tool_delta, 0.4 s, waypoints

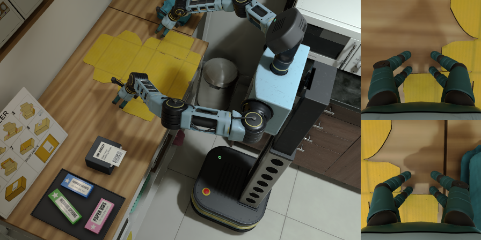R 21 1497 1460, -39 91 16, 38 0 93, 36, tips 19 -26 131, 19 26 131, -19 26 131, -19 -26 131. L -159 1496 1009, -40 90 16, 37 0 93, 36, tips 19 26 131, 19 -27 131, -19 -26 131, -19 25 131. Base. Camera 1520, 7 85 52, 100 -8 0

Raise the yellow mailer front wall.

R472479490500500500499t500501500i500500500m500500500r500500500 L473479490500500500499t500500500i500500500m500501500r500501500 B500500500
